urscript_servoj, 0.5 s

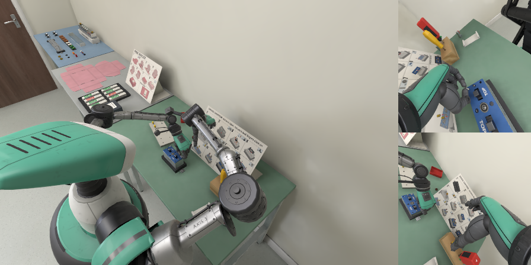R joints 120 23 -99 102 86 -63 56, 454 71 373, 1 1 -100, 88 48 1, 96, tips 15 -12 123, 21 106 124, 4 106 125, -13 107 122, -28 104 102. L joints 70 59 -87 87 117 -61 -75, 448 226 87, -4 0 -100, -1 100 1, 0, tips 17 -36 106, 19 -54 108, 7 -45 64, -10 -41 58, -22 -41 52. Torso joints 369. Base. Camera 26 -442 1036, 45 55 -70, 77 -64 -1
servoj([2.0917, 0.3944, -1.7343, 1.7802, 1.4973, -1.1004, 0.9768]) # right
rq_move(0) # right
set_thumb([0.015, -0.012, 0.123]) # right
set_index([0.021, 0.106, 0.124]) # right
set_middle([0.004, 0.106, 0.125]) # right
set_ring([-0.013, 0.107, 0.122]) # right
set_little([-0.028, 0.104, 0.102]) # right
servoj([1.2155, 1.0303, -1.5207, 1.5147, 2.0444, -1.0673, -1.3052]) # left
rq_move(255) # left
set_thumb([0.017, -0.036, 0.106]) # left
set_index([0.019, -0.054, 0.108]) # left
set_middle([0.007, -0.045, 0.064]) # left
set_ring([-0.010, -0.041, 0.058]) # left
set_little([-0.022, -0.041, 0.052]) # left
set_torso([0.369])
set_base([0.000, 0.000, 0.0000])

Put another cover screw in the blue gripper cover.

servoj([2.0923, 0.3948, -1.7338, 1.7801, 1.4981, -1.1010, 0.9761]) # right
servoj([1.2382, 1.0268, -1.5604, 1.5102, 2.0624, -1.0496, -1.3171]) # left
set_thumb([0.019, -0.039, 0.105]) # left
set_index([0.019, -0.051, 0.106]) # left
set_ring([-0.011, -0.042, 0.058]) # left
set_little([-0.021, -0.041, 0.052]) # left
set_base([0.000, 0.000, 0.0002])
